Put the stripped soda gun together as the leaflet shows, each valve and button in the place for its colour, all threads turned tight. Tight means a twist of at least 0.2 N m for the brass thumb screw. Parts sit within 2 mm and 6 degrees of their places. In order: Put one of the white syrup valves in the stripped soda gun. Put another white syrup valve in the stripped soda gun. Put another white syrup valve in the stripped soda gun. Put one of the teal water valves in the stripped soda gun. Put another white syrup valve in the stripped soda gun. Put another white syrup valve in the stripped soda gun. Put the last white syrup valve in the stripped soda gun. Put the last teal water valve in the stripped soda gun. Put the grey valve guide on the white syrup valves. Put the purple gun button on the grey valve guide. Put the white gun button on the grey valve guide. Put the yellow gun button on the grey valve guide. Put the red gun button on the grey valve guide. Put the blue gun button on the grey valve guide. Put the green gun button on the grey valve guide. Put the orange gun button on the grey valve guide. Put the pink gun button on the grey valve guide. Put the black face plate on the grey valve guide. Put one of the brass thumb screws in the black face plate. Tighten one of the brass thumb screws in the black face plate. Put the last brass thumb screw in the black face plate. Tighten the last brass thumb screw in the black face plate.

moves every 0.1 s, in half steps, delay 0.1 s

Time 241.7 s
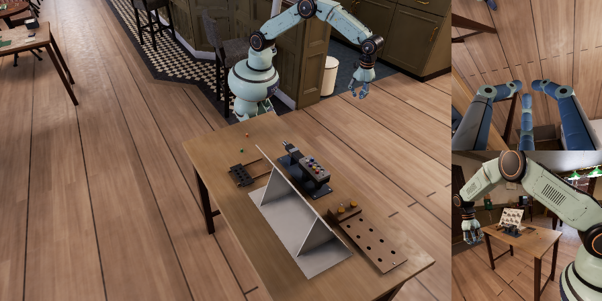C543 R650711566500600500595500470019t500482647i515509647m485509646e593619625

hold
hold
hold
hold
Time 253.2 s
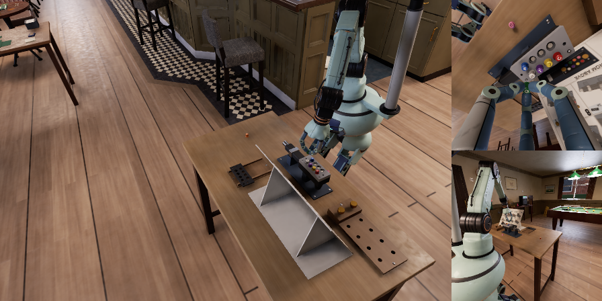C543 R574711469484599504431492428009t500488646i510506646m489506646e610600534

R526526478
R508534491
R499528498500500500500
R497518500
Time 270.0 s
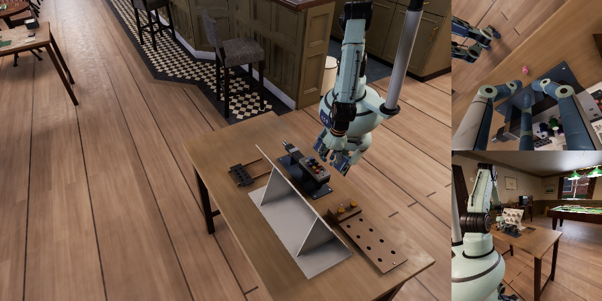C543 R595733475498600501430499428019t500482647i515509647m485509647e611604528

R498528501
R500518500
hold
hold
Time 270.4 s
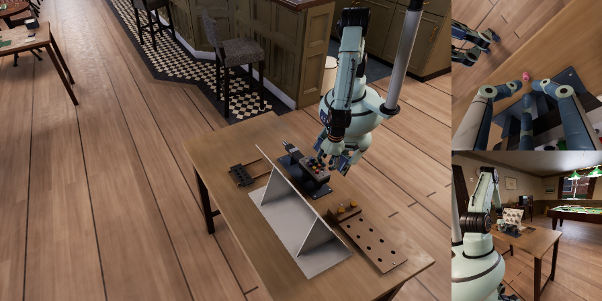C543 R595739475500600500430500428019t500482647i515509647m485509647e610606526

R500500500
hold
hold
R502514499t500498500i502501500m498501500
R503528500
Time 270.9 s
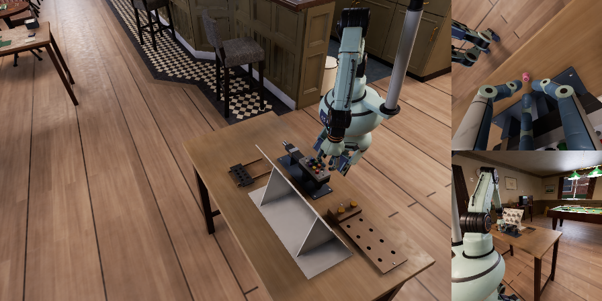C543 R595740475499600500430500428020t500482647i516509647m484509647e609607525

R503534500
R501534502
R501530502
R500518500499500498500
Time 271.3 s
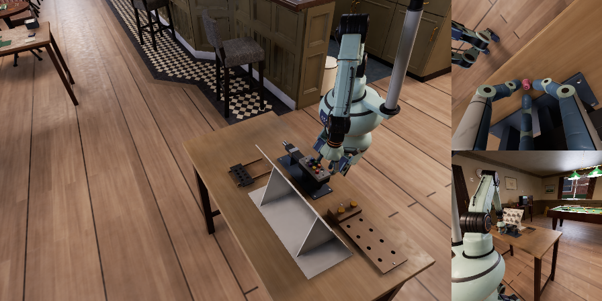C543 R595747475500600500430500428023t500481647i517510647m483510647e608611521

R500508500
hold
R500500500
hold
Rt500506500i496497500m504498500
hold
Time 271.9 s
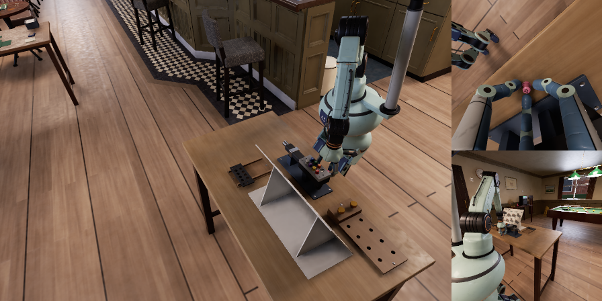C543 R595748475500600500430500428023t500481647i517510647m483510647e608611521

Rt500506500i496497500m505498500
Rt500506500i495497500m505497500
Rt500506500i495498500m505497500
Rt500502499i498499499m501499499
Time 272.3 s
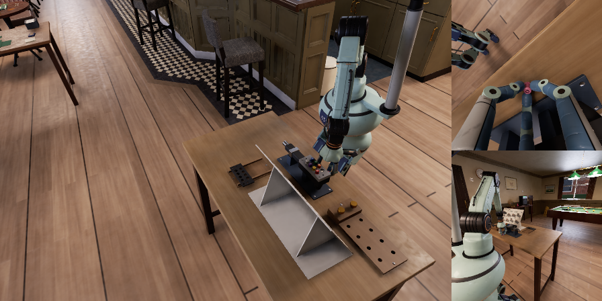C543 R595748475500600500430500428011t500488648i513507647m488507647e608611521

Rt500504497i495497496m505497496
Rt500507495i491494494m510494494
R500498500t500509495i489493493m512493493
R500488500i489494494
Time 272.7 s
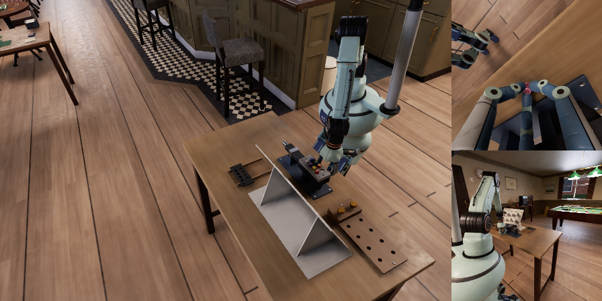C543 R595748475500600500430500428009t500489646i512506646m489507646e608611521

R500474500
R500456500501500502500m510494494
R499442498502500503500
R499424496503500508500
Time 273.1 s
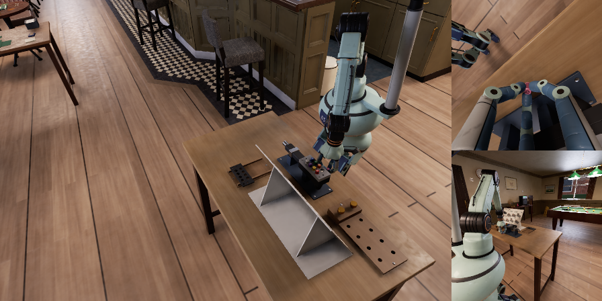C543 R595741475499600500430500428008t500490646i512506646m489507646e610606525

R496412491503502510500
R488404481503502510500
R480410467503500510500
R471440452504500509500
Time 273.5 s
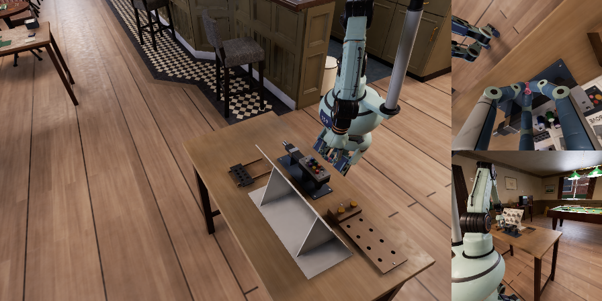C543 R593722472492600502430496429008t500490646i512506646m489507646e615599533

R464468439504500509500
R463490438503500508500
R466502445502500509500
R475516464
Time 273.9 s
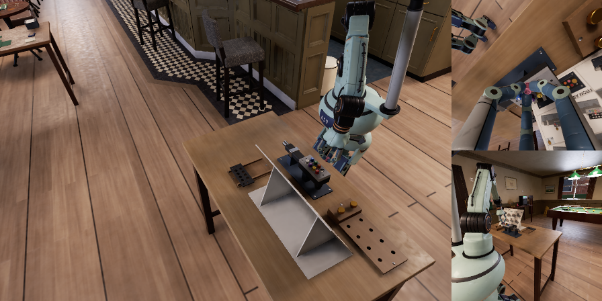C543 R586715460486599504431494428008t500490646i512506646m489507646e613604526

R484524479501500504500
R491524492
R496516498
hold
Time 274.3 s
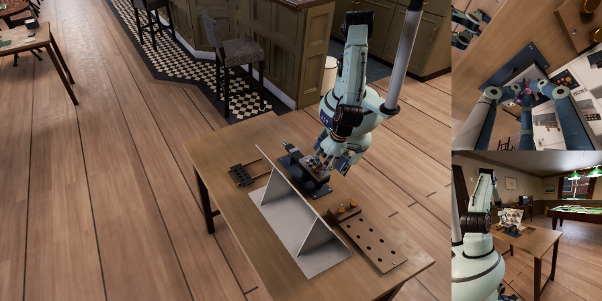C543 R583720456484599505431492428008t500490646i512506646m489507646e612608522

hold
hold
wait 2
R501504502
R502506503
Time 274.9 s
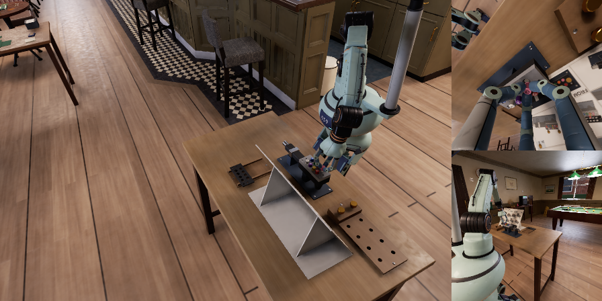C543 R582720456484599505431492428008t500490646i512506646m489507646e612608522

R501508502
R500506500
R500506500
R500504500
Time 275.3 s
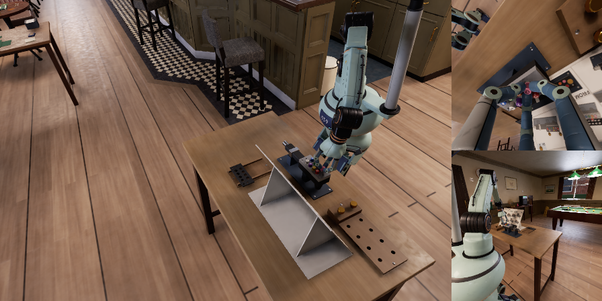C543 R583722456484599505431492428008t500490646i512506646m489507646e612609521

R502504499
hold
R502502499
R503502500
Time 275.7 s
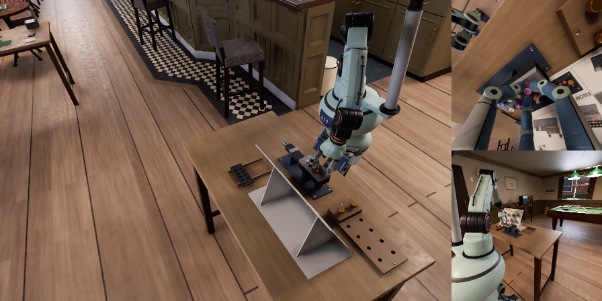C543 R583722456484599505431492428008t500490646i512506646m489507646e612609521

hold
R500502500
hold
hold
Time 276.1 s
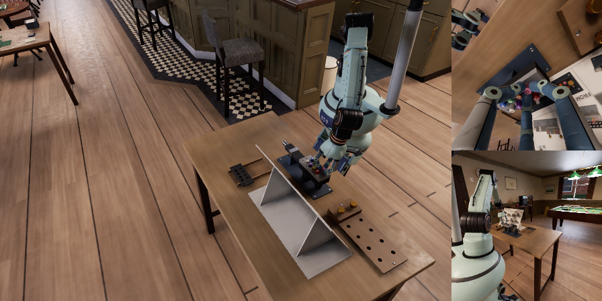C543 R583723456484599505431492428008t500490646i512506646m489507646e612609521

hold
Rt500504498i494497497m505497497
Rt500501500i499500500m501500500
Rt500498500i502501500m498501500
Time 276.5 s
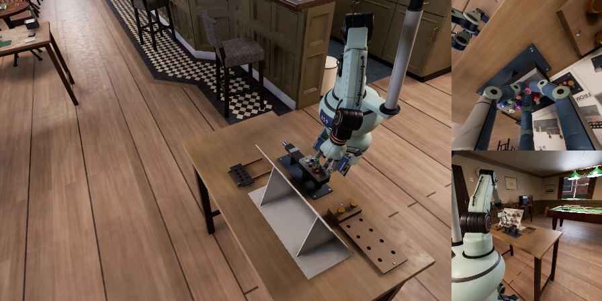C543 R583723456484599505431492428009t500489646i512507646m488507646e612609521

Rt500496500i504502500m497502500
Rt500496500m497502500
Rt500496500m498501500
Rt500497500
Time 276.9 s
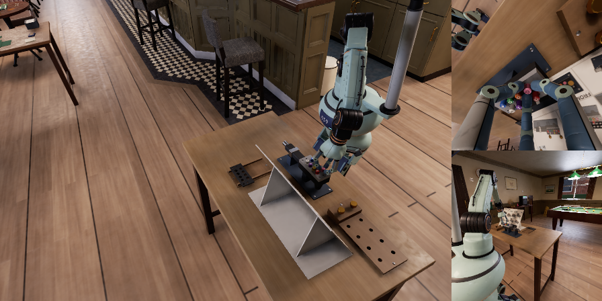C543 R583723456484599505431492428017t500485647i515508646m485509646e612609521

hold
hold
hold
R502490499m501500500
R503480498
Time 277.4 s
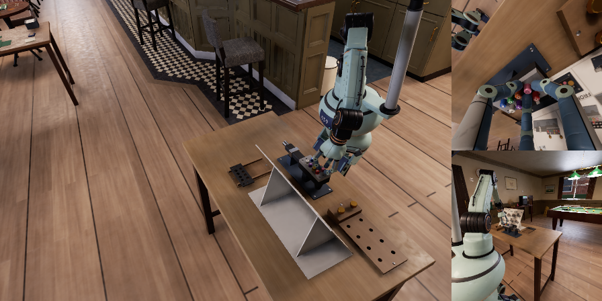C543 R583723456484599505431492428019t500483646i515509646m485509646e612609521

R504476499i499500500m500499500
R504476499i500500501m499500500
R504482499t500499500
R502488499
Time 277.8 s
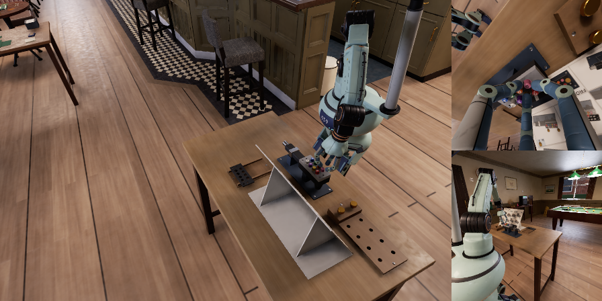C543 R584718456483599505431492428019t500483646i516509647m485509646e613607523

R500494500
hold
hold
hold
R492494506500496500500t500488500i510506499m490506500
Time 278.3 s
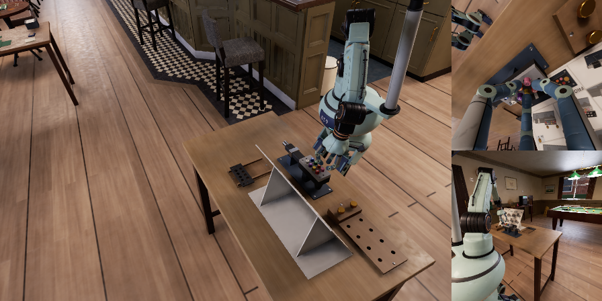C543 R584717456484599505431492428020t500482646i516509647m485509646e613606523

R481490514500492500500t500476500i521512499m479512500
R464492525499486498500t500474500i524514500m476514500
R446498535499478496500t500482500
R431498544499472496500
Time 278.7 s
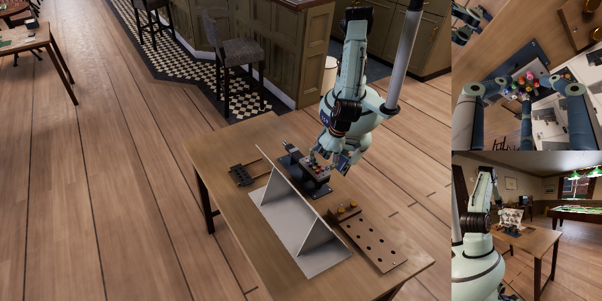C543 R579715460484599503437492423068t500457647i536521647m464521647e610604528

R420500553499466496500
R415502553500464497500
R412506553502464496500
R410510547502464496500
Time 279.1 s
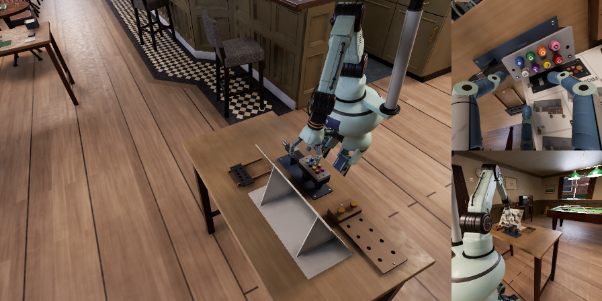C543 R561715470487599499458494410079t500452647i541524647m459524646e603603534

R406514541502464496500
R405518533502464496500
R403524527502462496500
R404530522502462496500
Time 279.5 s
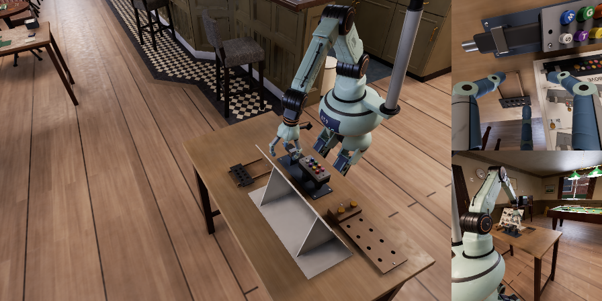C543 R541719479492600497484496401079t500452647i541524647m459524646e592609535

R405532516502464496500
R406534511503464498500
R404536509503464498500
R409536508503464498500
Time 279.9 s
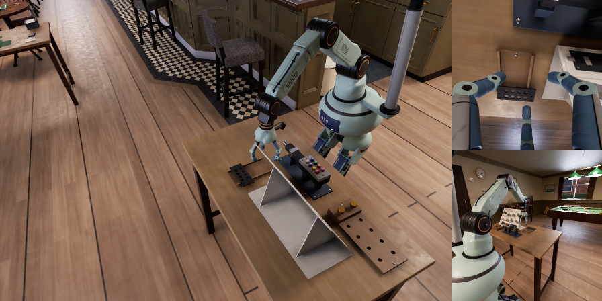C543 R520726482497600497511498401079t500452647i541524647m459524646e578623533

R414534509503466498500
R423530507502470499500
R434528505503476500500
R449526506503482500500
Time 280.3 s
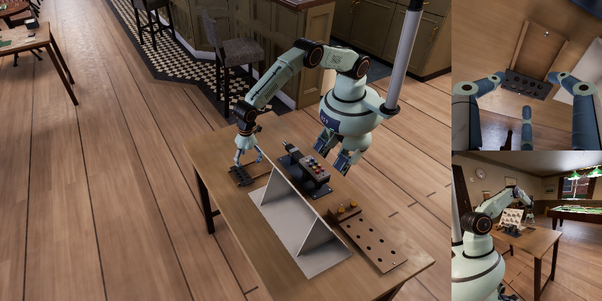C543 R502733483500600499535499406079t500452647i541524647m459524646e568641531

R465524504501486502500
R481520502
R493516500500498500500
R499508498500498500500
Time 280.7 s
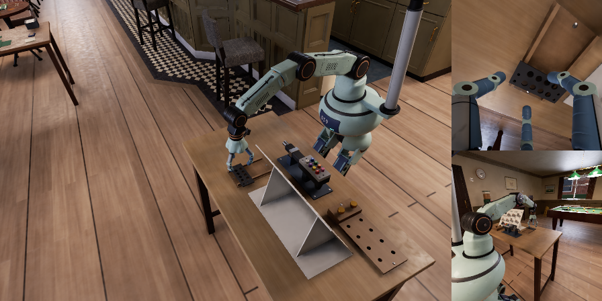C543 R496738484500600500542500409079t500452647i541524647m459524646e564649531

hold
hold
hold
R500500500
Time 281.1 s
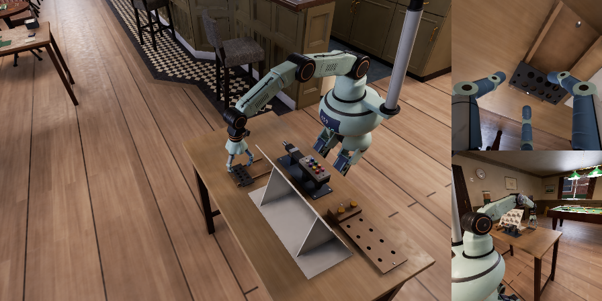C543 R496739484500600500543500410079t500452647i541524647m459524646e564649531

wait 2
R501514502
R503528500
R503536500
R500536500
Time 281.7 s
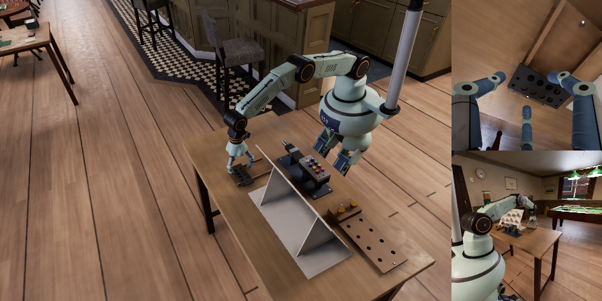C543 R496743484500600500543500410079t500452647i541524647m459524646e564651530

R500530500
R500520500
hold
R500502500
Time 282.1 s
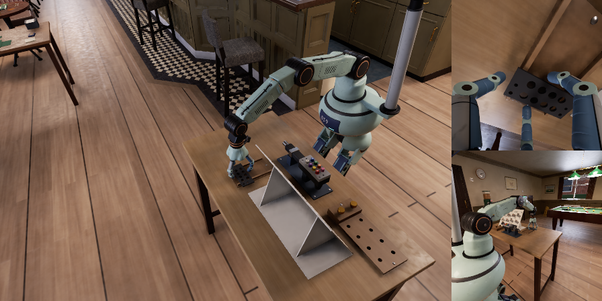C543 R496748484500600500543500410079t500452647i541524647m459524646e563653530

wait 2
Rt500505500i496497500m504497501
hold
Rt500505500i496498500m504498500
Rt500505500i495498500m505498500
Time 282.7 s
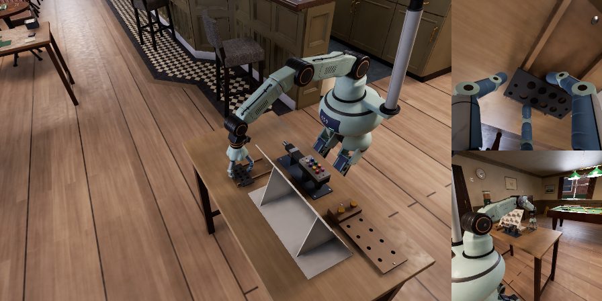C543 R496748484500600500543500410071t500456647i538522647m462522647e563653530

Rt500505500i495498500m505497500
Rt500506500i495497500m505497500
Rt500506500i500500499m500500499
Rt500502499i496498499m504498499
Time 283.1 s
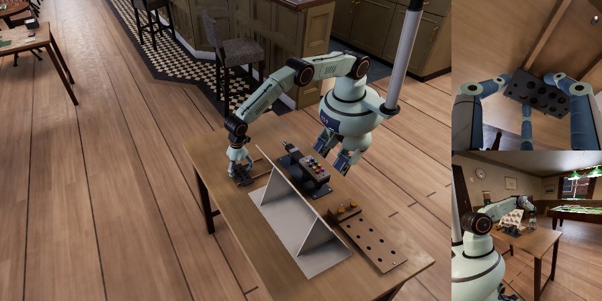C543 R496748484500600500543500410064t500461647i536520647m465520647e563653530

Rt500505498i491495498m509495498
Rt500506498i487493497m513493497
Ri488494497
Ri488495497m512495497
Ri488496497
hold
Rm512496498
R500498500
R500486500
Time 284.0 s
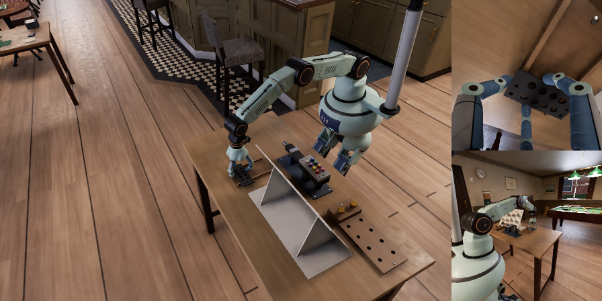C543 R496748484500600500543500410061t500463646i535519646m465519647e564653530

R501472502
R507454502
R516442508
R539438518i488497498m513497497
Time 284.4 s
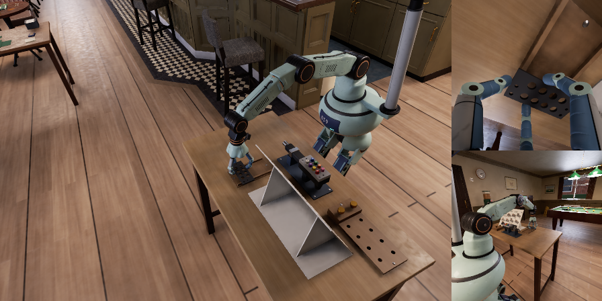C543 R497741484500600500543500410061t500464646i534519646m465519647e565645531

R563440530
R579440536
R585442537
R587446530
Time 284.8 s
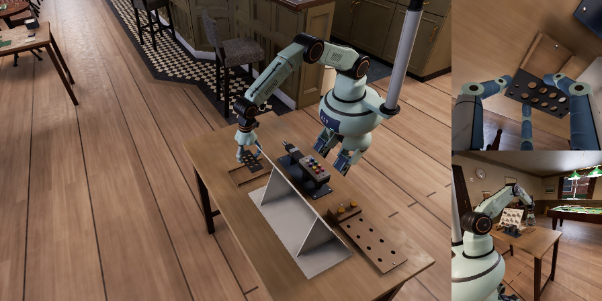C543 R511728491499600500543500410061t500464646i535520647m466520647e576622537

R592450519
R597458503
R600466487
R599478469
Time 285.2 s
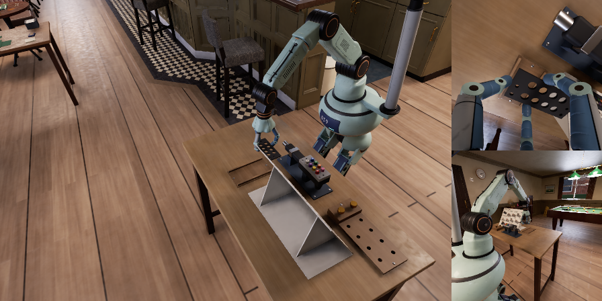C543 R531718494499600500543500410061t500464646i535520647m466520647e590607542

R594486455
R592494446
R588498441
R581500442
